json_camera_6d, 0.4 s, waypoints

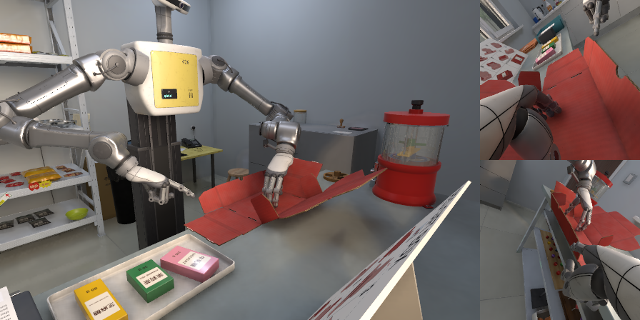R -246 148 813, 6 96 26, 99 -9 11, 0, tips 29 91 94, 29 155 104, 6 43 70, -11 40 63. L 112 124 901, 0 97 23, 43 -21 88, 99, tips 9 7 134, 25 -107 136, 6 -110 135, -12 -109 131. Base. Camera 1165, 0 -97 -25
{"right": {"position": [-0.246, 0.148, 0.813], "rotation": [-0.131, -0.254, 0.958, 0.989, -0.095, 0.110], "gripper": 0.000, "thumb": [0.029, 0.091, 0.094], "index": [0.029, 0.155, 0.104], "middle": [0.006, 0.043, 0.070], "ring": [-0.011, 0.040, 0.063]}, "left": {"position": [0.112, 0.124, 0.901], "rotation": [-0.901, -0.100, 0.421, 0.433, -0.209, 0.877], "gripper": 0.099, "thumb": [0.009, 0.007, 0.134], "index": [0.025, -0.107, 0.136], "middle": [0.006, -0.110, 0.135], "ring": [-0.012, -0.109, 0.131]}, "base": [0.000, 0.000, 0.000]}

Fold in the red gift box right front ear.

{"right": {"position": [-0.206, 0.163, 0.800], "rotation": [-0.093, -0.249, 0.964, 0.995, -0.063, 0.080], "gripper": 0.000, "thumb": [0.028, 0.090, 0.094], "index": [0.029, 0.155, 0.104], "middle": [0.006, 0.043, 0.069], "ring": [-0.011, 0.040, 0.064]}, "left": {"position": [0.113, 0.131, 0.906], "rotation": [-0.902, -0.109, 0.418, 0.432, -0.214, 0.876], "gripper": 0.097, "thumb": [0.009, 0.005, 0.134], "index": [0.025, -0.107, 0.136], "middle": [0.006, -0.108, 0.136], "ring": [-0.012, -0.110, 0.131]}, "base": [0.000, 0.000, 0.000]}
